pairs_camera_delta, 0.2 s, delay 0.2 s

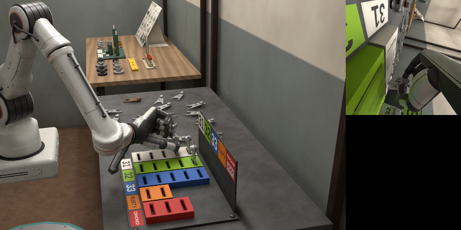R 22 85 1343, 91 26 32, -17 -48 86, 7, tips 25 45 154, 25 84 156, 9 64 89, -15 61 80, -31 60 72. Base. Camera 665, -2 -92 -38

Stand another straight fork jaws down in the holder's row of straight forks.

position x=+0 y=+5 z=+3 rotation rx=+0.0 ry=+0.0 rz=+0.1 grip=-7 thumb thumb_x=+1 thumb_y=+4 thumb_z=-1 index index_x=+0 index_y=-4 index_z=-2 middle middle_x=+0 middle_y=+0 middle_z=+0 ring ring_x=+0 ring_y=+0 ring_z=+0 little little_x=+1 little_y=-1 little_z=+0
